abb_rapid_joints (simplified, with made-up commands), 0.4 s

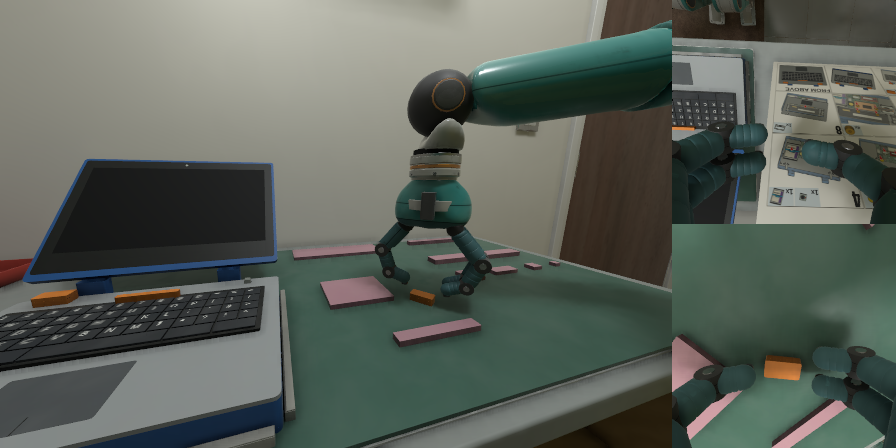R joints 95 76 -71 121 89 -83 -160, 437 -216 23, 0 0 -100, -68 -74 0, 40, tips 0 -29 129, 12 28 131, -12 28 131. L joints 108 104 -52 119 118 -108 -42, 371 342 250, 0 1 -100, 1 100 1, 24, tips 0 22 129, 12 -20 131, -12 -20 130. Torso joints 402. Base. Camera 188 -24 165, 95 -25 -18, -25 -97 0
T_ROB_R: MoveAbsJ [94.6,75.7,-70.8,120.7,89.5,-82.8,-160.4], v10, fine, tool0;
T_ROB_R: g_MoveTo 40.1;
T_ROB_R: Set_thumb [0.0,-29.1,129.2];
T_ROB_R: Set_index [11.5,28.4,130.9];
T_ROB_R: Set_middle [-11.5,27.8,130.7];
T_ROB_L: MoveAbsJ [108.3,103.5,-52.2,118.8,118.5,-107.6,-42.1], v10, fine, tool0;
T_ROB_L: g_MoveTo 24.5;
T_ROB_L: Set_thumb [0.0,21.5,129.3];
T_ROB_L: Set_index [11.5,-19.7,130.7];
T_ROB_L: Set_middle [-11.5,-20.4,130.5];
Set_torso [401.8];
Set_base [0.0,0.0,0.0];

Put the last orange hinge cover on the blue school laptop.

T_ROB_R: MoveAbsJ [94.2,75.4,-71.0,120.7,88.9,-82.5,-160.2], v10, fine, tool0;
T_ROB_R: Set_thumb [0.0,-28.6,129.2];
T_ROB_R: Set_index [11.5,27.9,131.3];
T_ROB_R: Set_middle [-11.5,27.6,131.4];
T_ROB_L: g_MoveTo 24.3;
T_ROB_L: Set_thumb [0.0,22.1,129.3];
T_ROB_L: Set_index [11.5,-19.6,130.8];
T_ROB_L: Set_middle [-11.5,-20.3,130.5];
Set_base [0.0,0.1,0.0];
